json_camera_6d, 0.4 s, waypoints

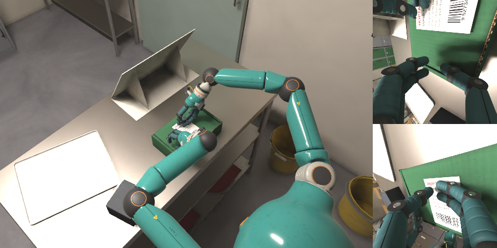R -19 -9 1350, -49 74 46, 68 -1 73, 4, tips 0 -11 146, 12 10 147, -12 10 147. L -45 77 1281, -48 8 88, 54 81 22, 18, tips 0 18 145, 12 -18 146, -12 -18 146. Base. Camera 1158, 0 -61 -79
{"right": {"position": [-0.019, -0.009, 1.350], "rotation": [-0.547, -0.672, 0.500, 0.678, -0.005, 0.735], "gripper": 0.004, "thumb": [0.000, -0.011, 0.146], "index": [0.012, 0.010, 0.147], "middle": [-0.012, 0.010, 0.147]}, "left": {"position": [-0.045, 0.077, 1.281], "rotation": [0.695, -0.575, 0.432, 0.538, 0.814, 0.219], "gripper": 0.018, "thumb": [0.000, 0.018, 0.145], "index": [0.012, -0.018, 0.146], "middle": [-0.012, -0.018, 0.146]}, "base": [0.000, 0.000, 0.000]}

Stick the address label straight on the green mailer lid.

{"right": {"position": [0.017, 0.019, 1.335], "rotation": [-0.549, -0.659, 0.515, 0.686, -0.004, 0.727], "gripper": 0.020, "thumb": [0.000, -0.012, 0.146], "index": [0.012, 0.028, 0.152], "middle": [-0.012, 0.024, 0.150]}, "left": {"position": [-0.045, 0.077, 1.283], "rotation": [0.696, -0.572, 0.435, 0.535, 0.816, 0.217], "gripper": 0.022, "thumb": [0.000, 0.021, 0.146], "index": [0.012, -0.018, 0.146], "middle": [-0.012, -0.018, 0.146]}, "base": [0.000, 0.000, 0.000]}
